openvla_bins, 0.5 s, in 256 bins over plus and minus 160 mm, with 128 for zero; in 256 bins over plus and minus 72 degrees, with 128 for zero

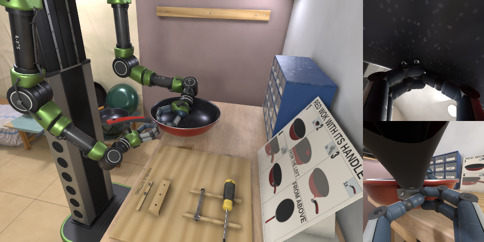R -102 22 975, 88 -43 20, 38 38 -84, 0, tips 0 -7 130, 12 8 131, -12 2 128. L -97 9 968, -80 54 -26, 59 64 -49, 0, tips 0 7 129, 12 -9 131, -12 -3 128. Base. Camera 1439, 2 -87 -49

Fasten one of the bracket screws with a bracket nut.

128 128 128 128 128 128 0 128 128 128 128 128 128 128 128 128 126 128 131 72 173 107 0 128 128 128 128 128 128 128 128 128 128 128 128
